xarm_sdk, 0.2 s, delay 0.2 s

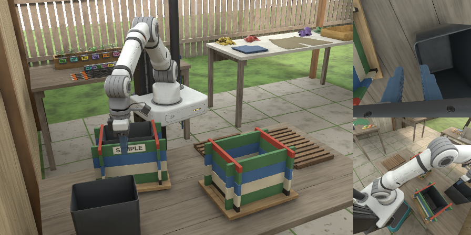R 534 -463 309, 2 -1 -100, 87 -49 3, 24. Base. Camera 1488 -856 880, -77 49 -41, 55 83 -3
arm.set_servo_cartesian([534.3, -462.7, 308.7, 178.4, -0.1, 60.4])
arm.set_gripper_position(187)
base.move(0.0, 0.0, 0.0)

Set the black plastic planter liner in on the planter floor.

arm.set_servo_cartesian([514.7, -535.1, 310.5, 178.1, -0.1, 69.1])
base.move(-0.2, 0.0, 0.0)
